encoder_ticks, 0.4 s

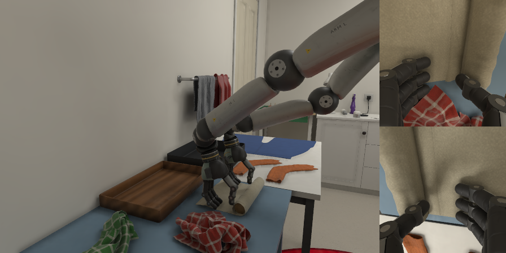R joints 30 -8 -8 47 11 -95 3, 539 -130 29, -31 0 -95, 95 -6 -31, 37, tips 0 -28 145, 23 26 147, 0 26 147, -23 26 146. L joints 53 -9 -14 5 -38 -73 47, 549 71 29, -32 0 -95, -95 6 32, 36, tips 0 28 145, 23 -26 147, 0 -26 147, -23 -26 147. Torso joints 901. Camera 283 869 448, 43 -88 -19, -90 -44 0
2390,1961,1952,2583,2179,962,2082,37,0,-28,145,23,26,147,0,26,147,-23,26,146,2653,1942,1889,2107,1616,1214,2579,36,0,28,145,23,-26,147,0,-26,147,-23,-26,147,901

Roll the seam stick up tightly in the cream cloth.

2393,1960,1953,2578,2179,964,2083,36,0,-28,145,23,25,147,0,26,147,-23,26,146,2653,1943,1886,2107,1613,1216,2582,36,0,28,145,23,-26,147,0,-26,146,-23,-26,146,901
